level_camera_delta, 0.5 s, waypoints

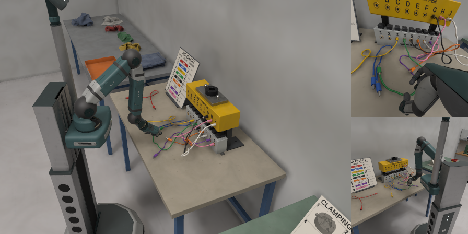R -159 1185 1552, -13 88 46, 98 20 -9, 15, tips 17 26 107, 17 68 108, 6 43 74. Base. Camera 2060, -1 56 83, 100 1 0

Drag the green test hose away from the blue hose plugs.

R500520530502487489493t501505500i501494500m500500500 B500500500
